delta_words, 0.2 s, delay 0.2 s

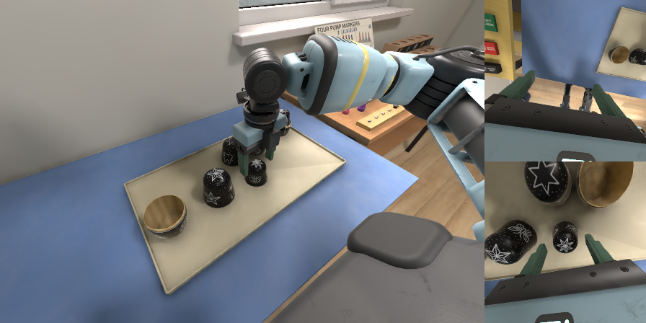R 37 333 329, 0 100 0, 77 0 63, 74. L -327 71 9, 0 100 0, 83 0 56, 110. Base. Head -34 45. Camera 397, 0 71 71, 100 0 0

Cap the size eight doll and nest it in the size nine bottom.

R down 41 tipaway 0 L right 0
